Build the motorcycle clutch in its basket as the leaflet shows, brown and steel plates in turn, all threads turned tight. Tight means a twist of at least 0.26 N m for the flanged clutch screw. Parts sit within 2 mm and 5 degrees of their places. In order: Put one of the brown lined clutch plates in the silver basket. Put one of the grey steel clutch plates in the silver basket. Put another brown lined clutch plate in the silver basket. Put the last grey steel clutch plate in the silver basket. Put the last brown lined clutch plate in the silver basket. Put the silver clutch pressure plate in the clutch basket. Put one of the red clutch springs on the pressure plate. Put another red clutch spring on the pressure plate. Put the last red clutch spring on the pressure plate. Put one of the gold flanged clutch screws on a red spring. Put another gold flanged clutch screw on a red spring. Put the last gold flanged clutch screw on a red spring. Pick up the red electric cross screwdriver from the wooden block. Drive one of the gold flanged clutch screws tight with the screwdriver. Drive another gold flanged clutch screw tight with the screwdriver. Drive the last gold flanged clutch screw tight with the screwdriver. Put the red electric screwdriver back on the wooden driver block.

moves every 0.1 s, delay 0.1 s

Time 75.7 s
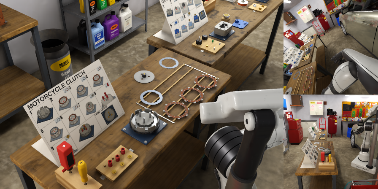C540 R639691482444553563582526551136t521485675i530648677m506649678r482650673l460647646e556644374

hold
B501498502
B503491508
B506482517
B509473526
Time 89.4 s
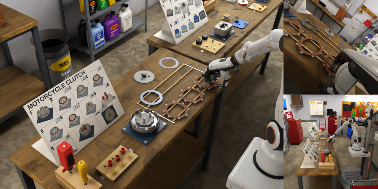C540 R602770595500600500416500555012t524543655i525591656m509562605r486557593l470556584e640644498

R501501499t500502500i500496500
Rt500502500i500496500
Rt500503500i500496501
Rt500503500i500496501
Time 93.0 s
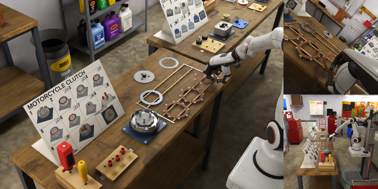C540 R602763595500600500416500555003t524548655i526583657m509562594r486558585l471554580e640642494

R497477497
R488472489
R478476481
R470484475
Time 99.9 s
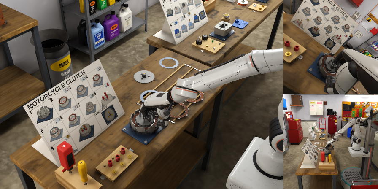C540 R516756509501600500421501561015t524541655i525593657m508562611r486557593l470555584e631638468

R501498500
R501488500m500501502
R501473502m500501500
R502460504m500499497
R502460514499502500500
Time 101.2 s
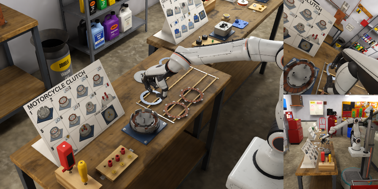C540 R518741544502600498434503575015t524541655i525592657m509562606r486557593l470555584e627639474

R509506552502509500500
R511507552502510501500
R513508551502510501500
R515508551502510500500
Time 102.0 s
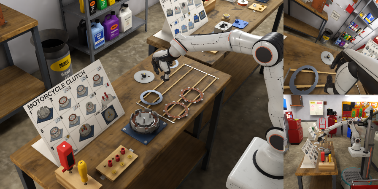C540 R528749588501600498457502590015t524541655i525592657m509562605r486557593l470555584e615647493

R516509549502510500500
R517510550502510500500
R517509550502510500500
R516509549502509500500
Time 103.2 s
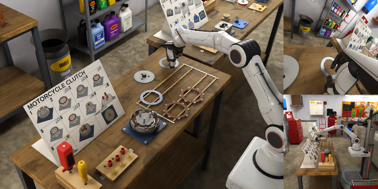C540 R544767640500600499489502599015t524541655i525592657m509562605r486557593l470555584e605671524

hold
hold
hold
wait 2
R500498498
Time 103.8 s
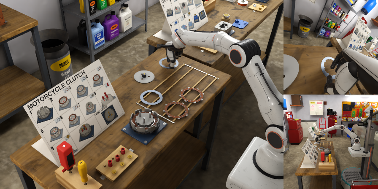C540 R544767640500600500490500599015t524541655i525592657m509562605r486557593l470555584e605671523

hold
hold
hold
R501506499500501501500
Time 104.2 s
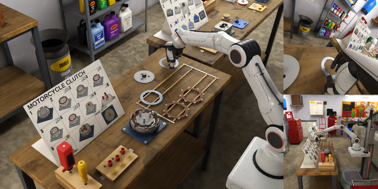C540 R544767639500600500489500599015t524541655i525592657m509562605r486557593l470555584e605671523

R502513499
R502516499500501500500
R502513498
R501507498
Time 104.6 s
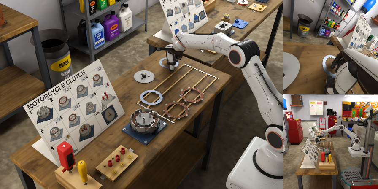C540 R544772639500600499491500600015t524541655i525592657m509562605r486557593l470555584e605672524

hold
hold
Rt500505500i500496501
hold
Ri500496501
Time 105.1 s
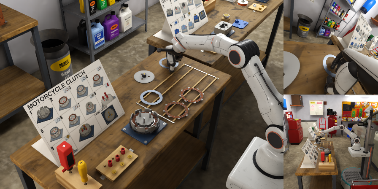C540 R544773639500600500491500600012t524543655i525590656m509562605r486557593l470555584e605672524

Rt500502500i500495500
Rt500502500i500495500
Rt500502500i500495500
Rt500503500i500496501
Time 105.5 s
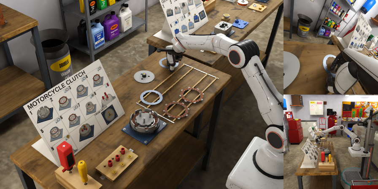C540 R544773639500600500491500600006t524546655i525586656m509562605r486557593l470555584e605672524

Rt500504500i500496501
Rt500504500i500496501
Rt500504499i500495500
Rt501502498i501497498
Rt501508495i501492495m500500496r500501497l501501497
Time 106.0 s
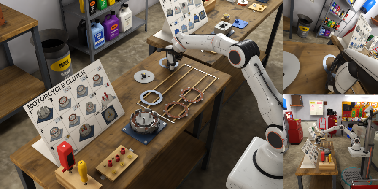C540 R544773639500600500491500600001t524549656i526581657m509562605r486557593l470555584e605672524

Rt502514493i503487493r500500496l501501496
Rt502515493i503486493m500500495r500500496
Rt502516493m500500495r499500496l501501496
Rr499500496
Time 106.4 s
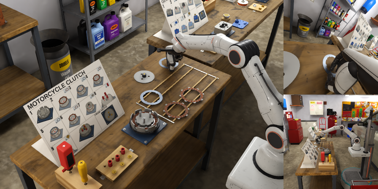C540 R544773639500600500491500600001t525549655i527581656m509562600r486557589l470556581e605672524

Rm500500496r500501496l501501497
Rm500500496r500501496l500501497
hold
Rm500500497r500500497l501498502
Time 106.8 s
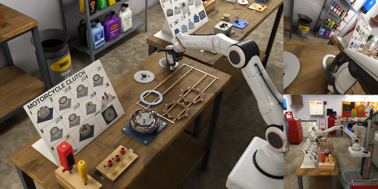C540 R544773639500600500491500600001t525549655i527581657m509562595r486558584l470558576e605672524

Rl501498502
hold
Rl502499502
hold
Rl502499502
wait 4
R500499499
R500497499
R500493499
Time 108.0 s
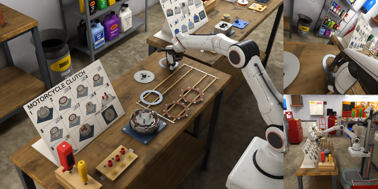C540 R544773639500600500491500600001t525549655i527581657m509562592r487557583l471555579e605672524

R501489499
R501487499
R501488499
R500487499
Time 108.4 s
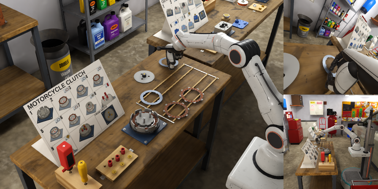C540 R544770639500600500491500600000t525550655i527582658m509562592r487557583l471555579e605671523

R500488499
R500492499
hold
hold
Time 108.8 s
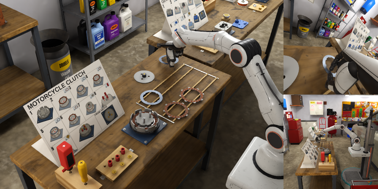C540 R544766639500600500491500600000t525550655i527582658m509562592r487557583l471555579e606670523

hold
hold
R501488499
R500477496
R496471485501497500500
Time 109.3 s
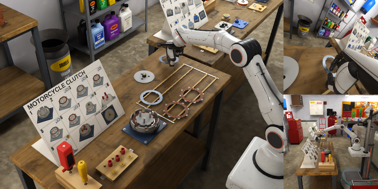C540 R544763639500600500491500600000t525550655i527582658m509562592r487557583l471555579e606670522

R492474472501494500500
R489482463500493500500
R488489459500492500500
R488494458500491500500
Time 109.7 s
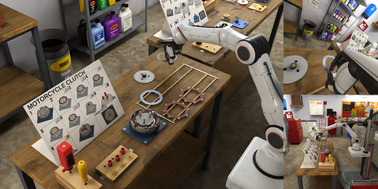C540 R540754627500600501483499598000t525550655i527582658m509562592r487557583l471555579e608661514

R488494458500491500500
R488494457499492500500
R487493457499492500500
R487493458500491500500
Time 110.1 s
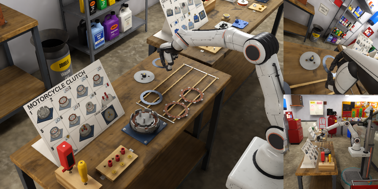C540 R534751609500600502470498595000t525551655i527582658m509562592r487557583l471555579e612652503

R488493458500491500500
R488494458499492501500
R488494458499492501500
R488494458499491500500
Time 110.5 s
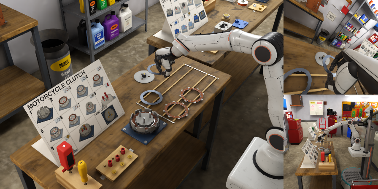C540 R529748591499600503458497591000t525551655i527582658m509562592r487557583l471555579e616647493

R488493459499491500500
R488493459499492500500
R488494458499492500500
R489494457499491500500
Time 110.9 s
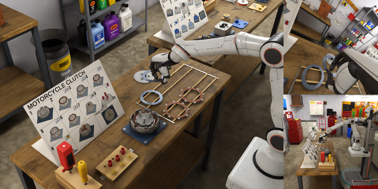C540 R523746573499600503447497585000t525551655i527582658m509562592r487557583l471555579e620643485

R491494457499491501500
R492494457499492501500
R493495457500492500500
R494495457500492500500
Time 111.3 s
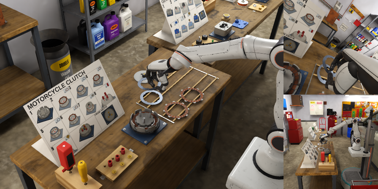C540 R519743554498600503437496577000t525551655i527582658m509562592r487557583l471555579e625640477

R496495457499492500500
R497496457499492500500
R498497456499492500500
R498496456499492500500
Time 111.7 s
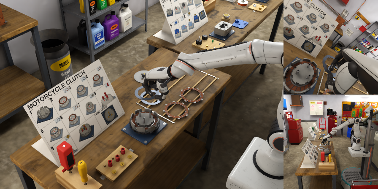C540 R517742535498600504428495569000t525551655i527582658m509562592r487557583l471555579e631638471

R498496456499492500500
R498497457499492500500
R499501459499493500500
R499511471499495501500
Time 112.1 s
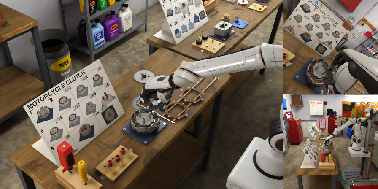C540 R516740517497600504420495560000t525551655i527582658m509562592r487557583l471555579e637638467

R500523483499497500500
R500526494
R500521498
R501511500
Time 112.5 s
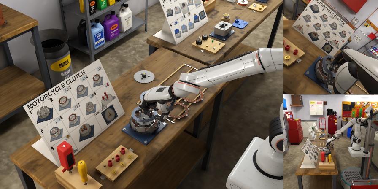C540 R515750510498600504418496557000t525551655i527582658m509562592r487557583l471555579e636638467

R501503500
hold
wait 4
R502499501
R502499502
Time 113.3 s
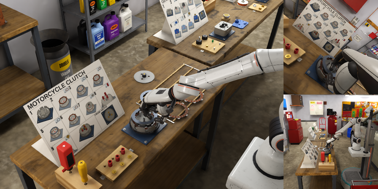C540 R515752510497600503418496557000t525551655i527582658m509562592r487557583l471555579e635638467

hold
hold
hold
R501501500501499502500
R502503499
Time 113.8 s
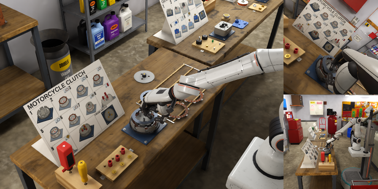C540 R516752510497600503418496557000t525551655i527582658m509562592r487557583l471555579e635638467

R502506499501500502500
R501507500
R501508500
R501508500
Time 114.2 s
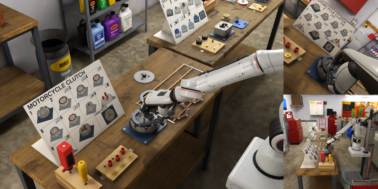C540 R516754510495600505418493557000t525551655i527582658m509562592r487557583l471555579e634638467

hold
hold
hold
hold
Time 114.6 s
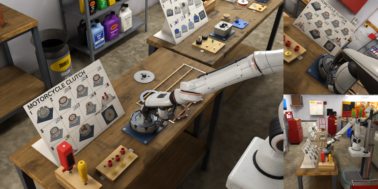C540 R516757510495600505418493557000t525551655i527582658m509562592r487557583l471555579e633638468

R501500500t501511495i501489494l500499501
R501501500t500504498i500496498
Rt500499500i500501500r500500499l500501500
R502500501500499500500t500498500r500500501l501501500
Rt500497500i500502500r500500501
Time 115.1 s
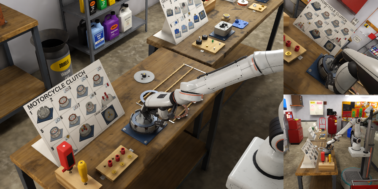C540 R516757510494600505418493557000t524551654i526583658m509562592r487557583l470554579e633638468

Rt500496501i500503500r499500500l501500500
R501499500t499493501i499507500m500500502r500500501l501500501
Rt499488501i499509499m500500507r500499503l500500502
Rt499488501i498507499m500500509r500497504
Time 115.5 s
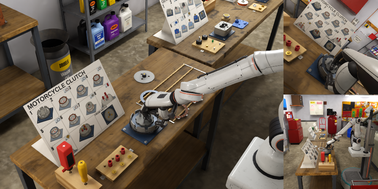C540 R516757510495600505418493556005t525547654i526586658m509562593r486557583l470555579e633638468

Rt499491500m500500509r499500507l500500502
Rt500501499i499500499m500500506l501500502
Rt500504499r500501505l501500502
Rm500500502l500501502
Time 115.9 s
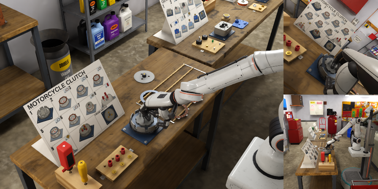C540 R516757510495600505418493556020t524536655i525593657m509562603r486556589l470555582e633638468

Rr500500502
R501498501t500501500
R501489501
R501477501
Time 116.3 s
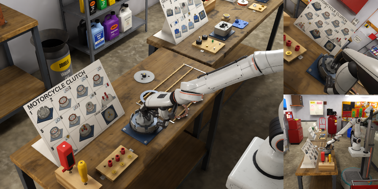C540 R516757510495600505418493556015t524540654i524593656m509561605r486557593l470555584e633638468

R503465502
R506460505
R516470518
R527486531499500499500
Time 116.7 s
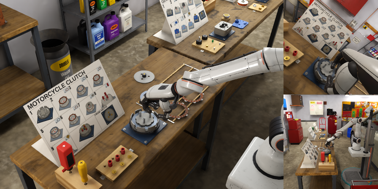C540 R517743511494600505418492556015t524541654i524593656m509561605r486557593l469556584e641637466

R533497538
R534502539499500498500
R535506539
R535506539500499498500
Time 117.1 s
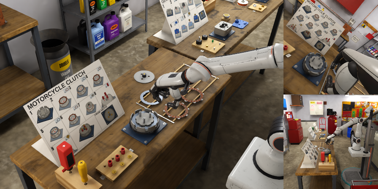C540 R529740526495600503417494556015t524541654i524593656m509561605r486557593l469556584e647638463

R537508537
R538510534500500499500
R540512533500500498500
R540513531
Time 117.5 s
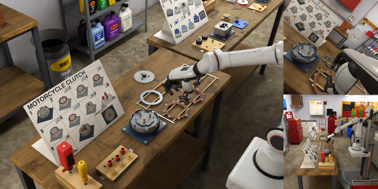C540 R543743540496600502417496555015t524541654i524593656m509561605r486557593l469556584e647638462

R541515529500499498500
R541516528499499498500
R541516527
R541517526500500498500
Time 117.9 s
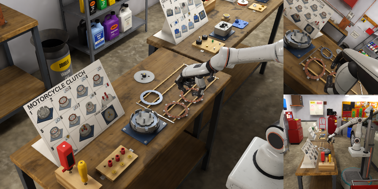C540 R562750555497600501416498554015t524541654i524593656m509561605r486557593l469556584e644637464

R536521523
R530525519500500498500
R518524511
R508520505
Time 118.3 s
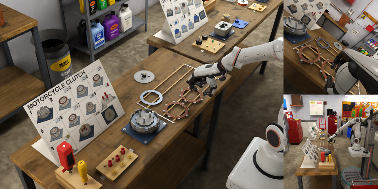C540 R577758564498600500416498554015t524541654i524593656m509561605r486557593l469556584e641638471

R502512500
R500504499
hold
R500499500500500499500
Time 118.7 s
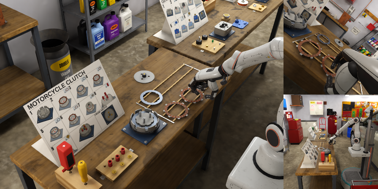C540 R580765566499600500416500554015t524541654i524593656m509561605r486557593l469556584e639638475

hold
hold
hold
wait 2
R500500499
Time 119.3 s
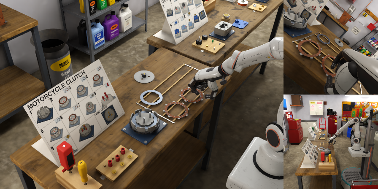C540 R580765566500600500416500554015t524541654i524593656m509561605r486557593l469556584e639638475

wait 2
R500499499
hold
R500500500
R499506500
R499511501
R499513500
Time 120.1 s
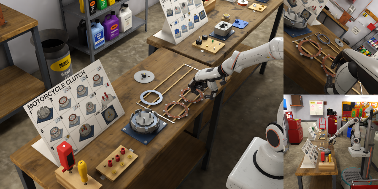C540 R580766566500600500416500554015t524541654i524593656m509561605r486557593l469556584e639638475

R500511500
R500506500
hold
R501501499
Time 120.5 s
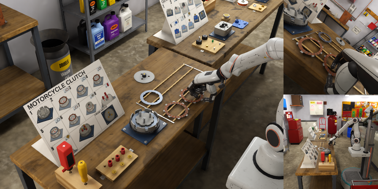C540 R579770566500600500416500554015t524541654i525592655m509561605r486557593l469556584e638639479

Ri499501501
hold
Ri499501502
Rt500502500i500499501
Rt500505500i500496501
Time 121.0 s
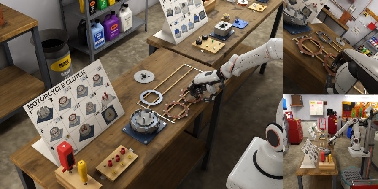C540 R579770566500600500416500554015t524541654i524592656m509561605r486557593l469556584e638639479

hold
Ri500496500
Rt500502500i500496500
Ri500496500
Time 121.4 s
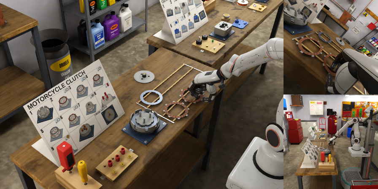C540 R579770566500600500416500554008t524545654i525588656m509561605r486557593l469556584e638639479

Rt500502500i500496501
Rt500503500i500496501
Rt500503500i500496501
Rt500504500i500496500
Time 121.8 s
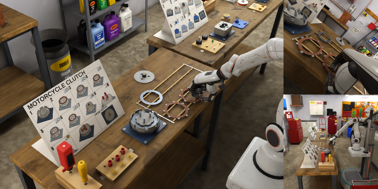C540 R579770566500600500416500554004t524547654i525584656m509561605r486557593l469556584e638639479

Rt500501499i500498499
Rt501507496i501493496m500500497r500501497l501500497
Rt502512494i503488494m500499495r500500496l501501496
Rt502514493i503486493r500500496
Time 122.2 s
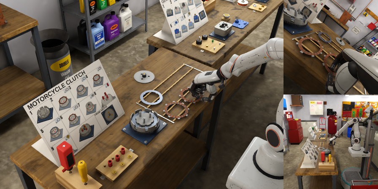C540 R579770566500600500416500554003t524548655i525583656m509561605r486557593l470556584e638639479

Rt502515493m500500495r500500496l501501496
Rm500500495r500500496
Rr500501496l501501497
Rm500500496r500501496l500501497
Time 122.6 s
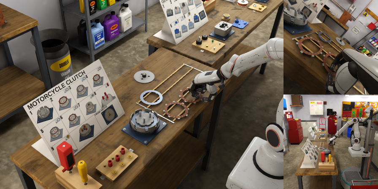C540 R579770566500600500416500554002t524548655i526583656m509561597r486557586l470557578e638639479

Rm500500496r500501496l500501497
Rm500500496l501498502
Rl501499502
Rl501499503
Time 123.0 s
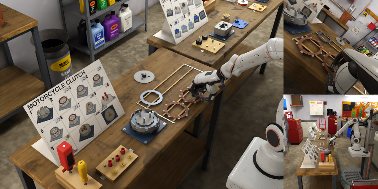C540 R579770566500600500416500554002t524548655i526583656m509561592r487558583l470557577e638639479

Rl502499502
hold
Rl502498502
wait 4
R500498499
R500496499
R500493500
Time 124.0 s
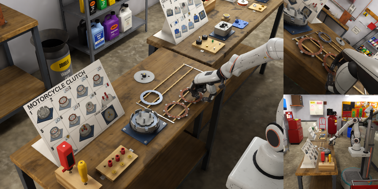C540 R579770566500600500416500554002t524548655i526583656m509561592r487558583l471554579e638639478

R500490500
R501489500
R501488500
R500488500
